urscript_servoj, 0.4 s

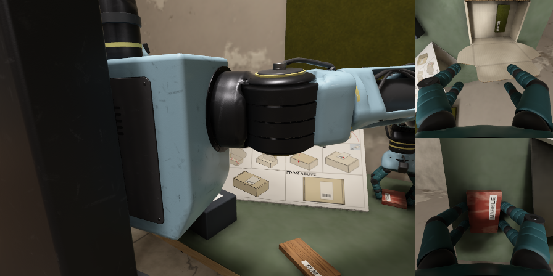R joints 97 53 -123 55 -70 70 94, 544 -484 16, 0 0 -100, 13 99 0, 52, tips 19 -34 131, 19 35 131, -19 35 131, -19 -34 131. L joints 140 67 -96 124 110 -100 -57, 388 242 344, 37 0 -93, 39 91 16, 77, tips 19 47 131, 19 -47 131, -19 -47 131, -19 47 131. Torso joints 615. Base. Camera -246 -291 374, 86 43 -26, 44 -90 -4
servoj([1.6930, 0.9317, -2.1477, 0.9584, -1.2191, 1.2240, 1.6471]) # right
rq_move(136) # right
set_thumb([0.019, -0.034, 0.131]) # right
set_index([0.019, 0.035, 0.131]) # right
set_middle([-0.019, 0.035, 0.131]) # right
set_ring([-0.019, -0.034, 0.131]) # right
servoj([2.4437, 1.1756, -1.6811, 2.1578, 1.9160, -1.7500, -0.9984]) # left
rq_move(79) # left
set_thumb([0.019, 0.047, 0.131]) # left
set_index([0.019, -0.047, 0.131]) # left
set_middle([-0.019, -0.047, 0.131]) # left
set_ring([-0.019, 0.047, 0.131]) # left
set_torso([0.615])
set_base([0.000, 0.000, 0.0000])

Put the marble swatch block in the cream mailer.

servoj([1.7186, 0.9404, -2.1476, 0.9724, -1.2262, 1.2450, 1.6533]) # right
rq_move(177) # right
set_thumb([0.019, -0.016, 0.127]) # right
set_index([0.019, 0.007, 0.124]) # right
set_middle([-0.019, 0.007, 0.124]) # right
set_ring([-0.019, -0.008, 0.124]) # right
rq_move(78) # left
set_index([0.019, -0.048, 0.131]) # left
set_base([0.000, 0.000, 0.0001])
